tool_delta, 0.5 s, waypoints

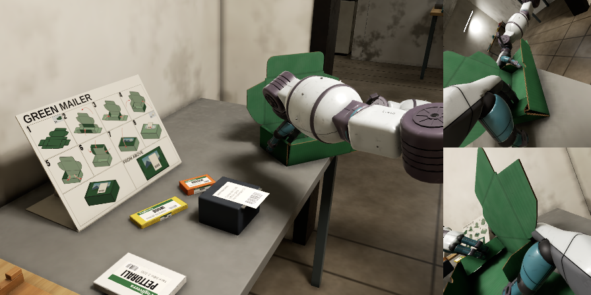R 334 566 1362, -59 44 -68, -80 -21 56, 98, tips 23 -1 154, 30 117 155, 5 118 154. L 186 537 1212, -32 90 30, -68 0 -73, 71, tips 22 -13 153, 29 -105 155, 6 -104 154. Base. Camera 596, 0 42 91, 100 0 0

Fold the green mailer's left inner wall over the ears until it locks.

R494497504500499497504t486496498i501498501m500500500 L477478516516480523495t500494500i501500500m499500500 B500500500
